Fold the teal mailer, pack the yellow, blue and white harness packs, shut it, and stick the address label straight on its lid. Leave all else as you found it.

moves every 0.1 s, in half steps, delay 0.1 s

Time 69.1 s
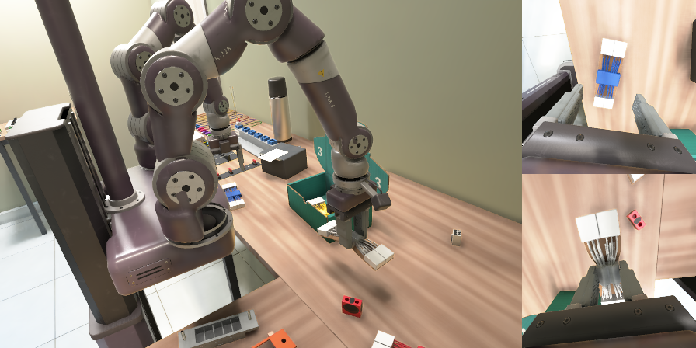C525 R533616400500600500416500446035e498499393 L456619512500600500597500525081e441496496

hold
hold
hold
hold
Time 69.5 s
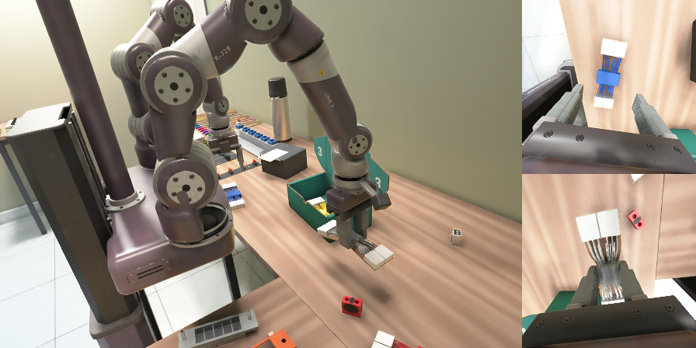C525 R533616400500600500416500446035e498499393 L455619512500600500597500525081e441496496

hold
hold
hold
L498536497
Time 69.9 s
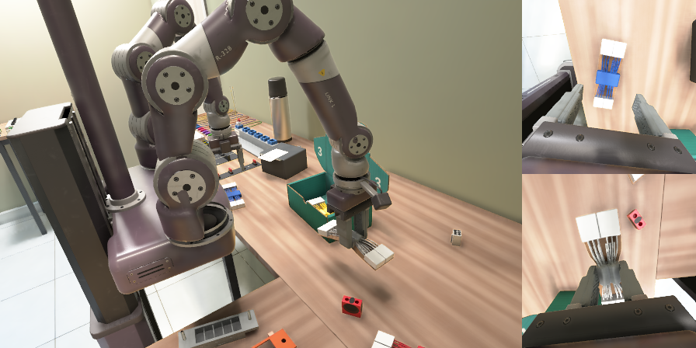C525 R533616400500600500416500446035e498499393 L456619512500600500597500525081e441496496

L498576497
Re501500502 L499594496e543578548
Re502500503 L499590496e542580546
Re502500503 L496570495e534564539
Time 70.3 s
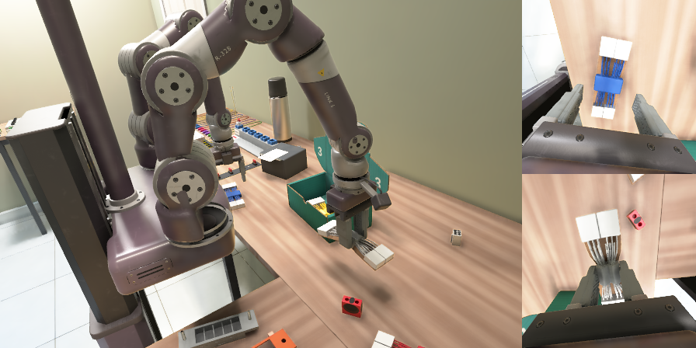C525 R533616400501600500416500446035e498498393 L456632512499600500597501525081e448506503

L496546498e527544533
L497522500
hold
hold
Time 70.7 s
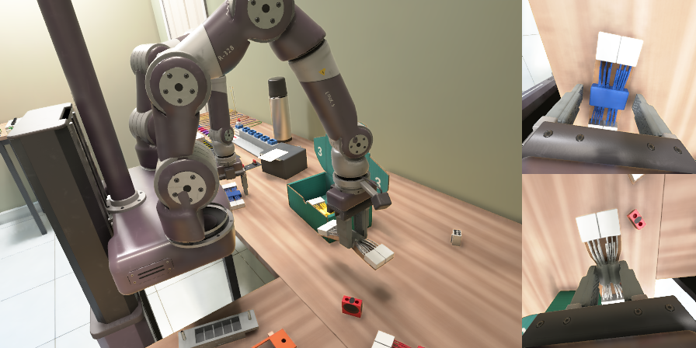C525 R533616400500600500416500446035e498498393 L455643511499600500597501525081e454516509

L498498497500500500460
L499500498500500500460
L499500498500500500460
L499498498500500500486
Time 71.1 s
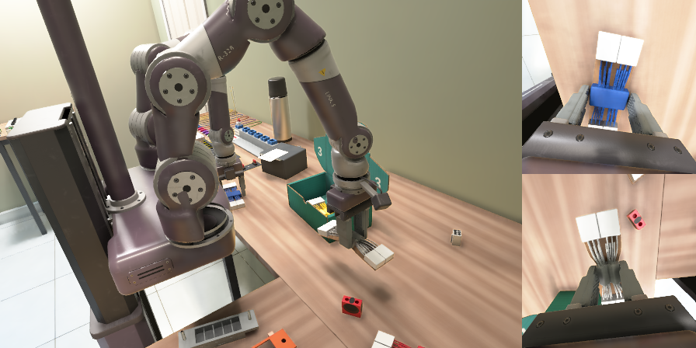C525 R533616400500600500416500446035e498498393 L455643511499600500597501525050e454516509

hold
hold
L497492500
Re499500498 L497456500e485458486
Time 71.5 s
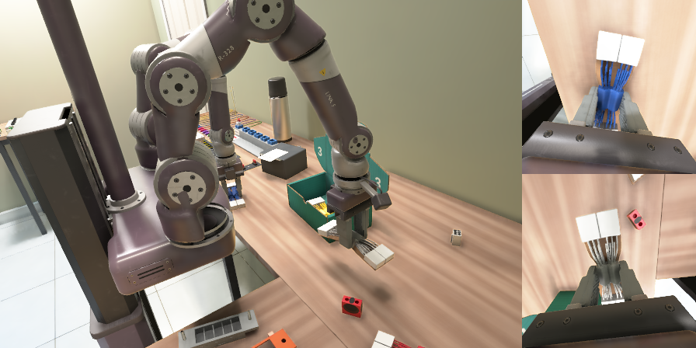C525 R533616400500600500416500446035e498498393 L455643511499600500597501525037e454516509

Re499500498 L499416498e470420470
L499394498500498500500
L505396494500496500500
L532420479500494500500
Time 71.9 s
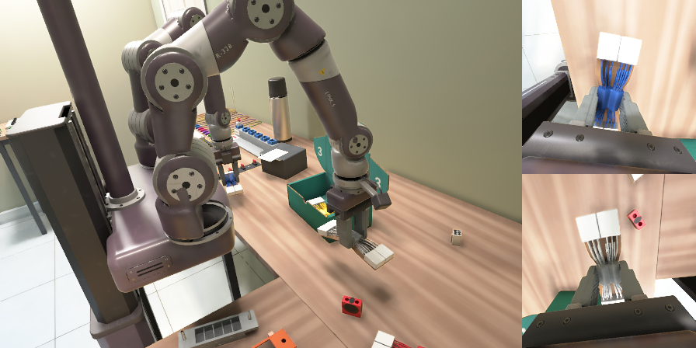C525 R533616400500600500416500446035e498498393 L455626511500600500597500526036e448502504

L561446462500494500500
L580472450498494501500
L588490444
L590498440499496498500
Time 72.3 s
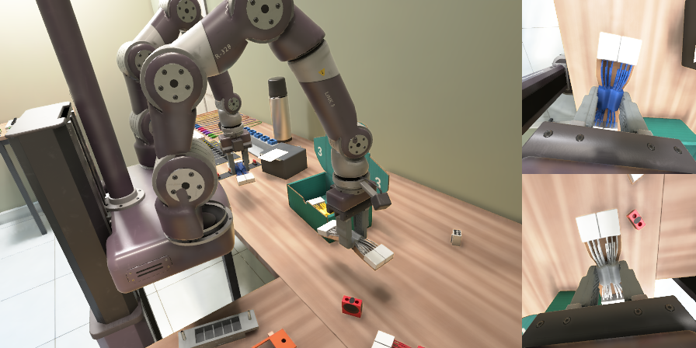C525 R533616400500600500416500446035e498498393 L468616503499600501595501530036e448493491

L590498440499494498500
L590498440498494497500
L590500440498494497500
L590500440
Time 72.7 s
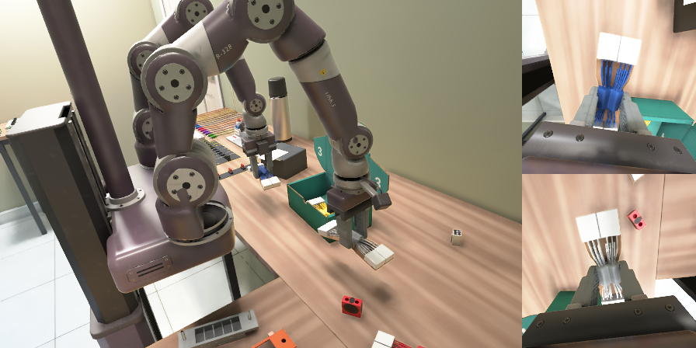C525 R533616400500600500416500446035e498498393 L487616491499600501594500534036e458496483

L591498442499496498500
L591498442499494498500
L589498442499494498500
L589498442499494498500
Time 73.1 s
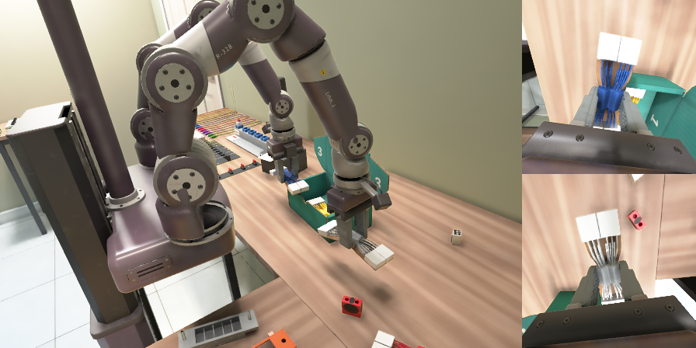C525 R533616400500600500416500446035e498498393 L506617480499600501593501537036e467500476

L590500443
L585510447498496497500
L573520453498494497500
L543516471
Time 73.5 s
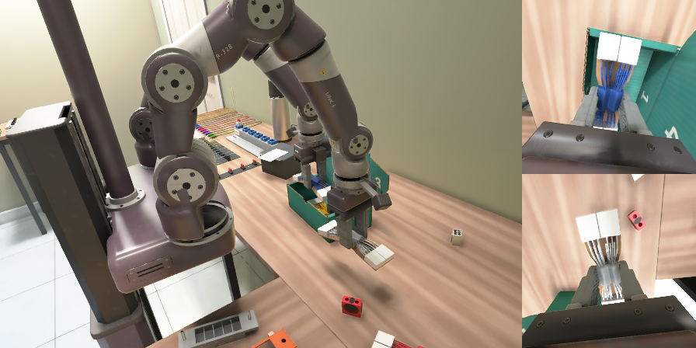C525 R533616400500600500416500446035e498498393 L524618468499600501592501540036e477508470

hold
hold
hold
hold
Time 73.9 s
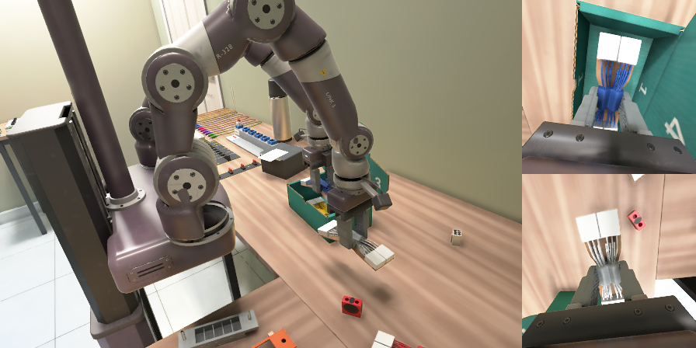C525 R533616400500600500416500446035e498498393 L528620466500600500591500541036e480512468

hold
L502530503
L504560505
L502574506
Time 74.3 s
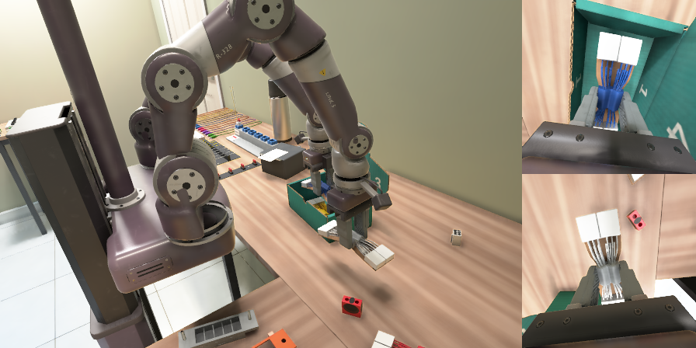C525 R533616400500600500416500446035e498498393 L528624466500600500591500541036e481513468

L504570505
L500554503
R496498508 L498534501500500500522
R493498545 L497514500
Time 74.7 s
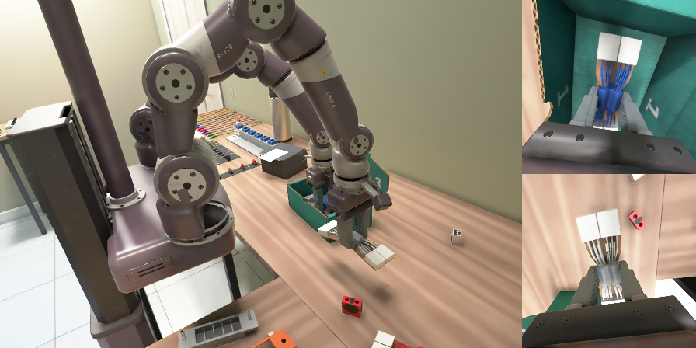C525 R533616400500600500416500446035e498498393 L529637467500600500591500541036e487523469

R490498584 L497496500
R489498606500502500500 L497454502
R488498611501506502500 L496410505
R490498610503508500500 L491390514
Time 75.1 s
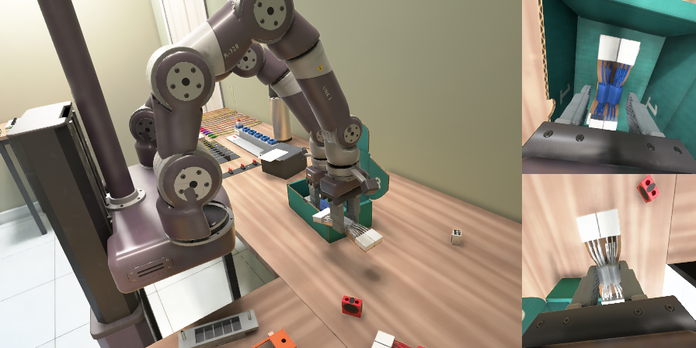C525 R532617417500600499415500447035e498499401 L529632467500600500591500541058e487523469

R488498608503508500500 L480394527500500500482
R488498608503508500500 L465416553
R490498610503508500500 L451440579500500503500
R490498610502508499500 L444454592
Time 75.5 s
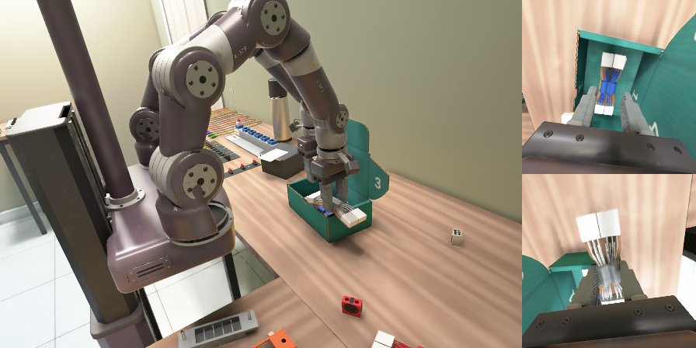C525 R530617439500600499412500452035e497502413 L525613475500600500591500541040e477507472

R490500610502508499500 L445454593
R490512600501508502500 L453450595
R492530586501508502500 L471448591
R499564553503506500500 L506444582
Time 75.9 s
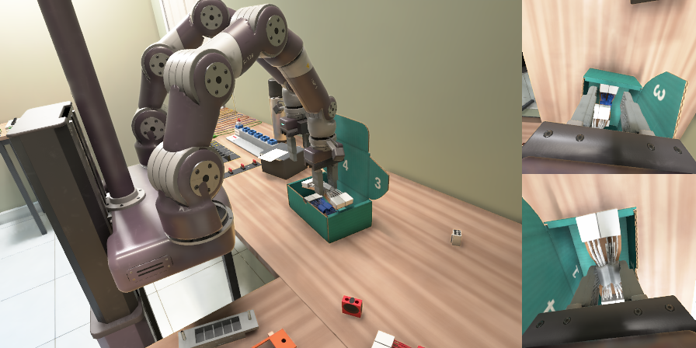C525 R528618460500600499410499457035e496508425 L515604494500600499591501541040e467499482

R507590522 L545440574
R507576502 L571456565503500498500
R503546498502500499523 L575474554504500492500
L547488533
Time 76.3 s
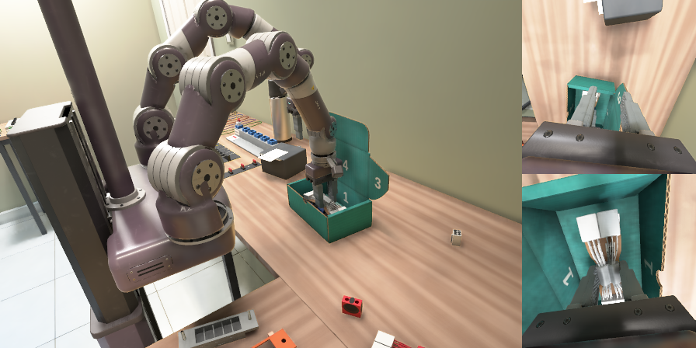C525 R529634466500600499409499459035e501520433 L525594510501600500591500541040e468499488

R496504498 L516494511
R496498498
R498490497
R500454497 L499498498502500499500
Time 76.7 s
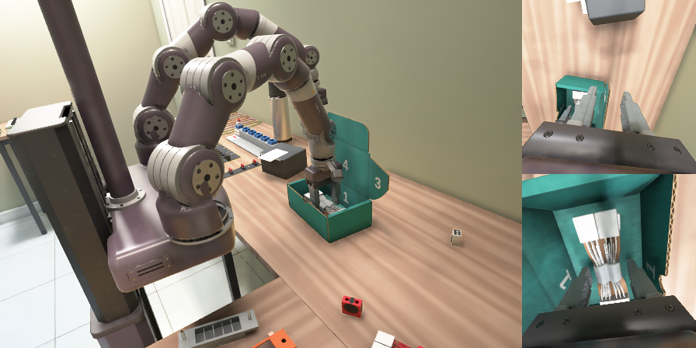C525 R529635465500600500409500459058e501522434 L529593512503600500591497541040e470502490

R501416494
R505400476
R511408454500500503482
R520428430 L499498498
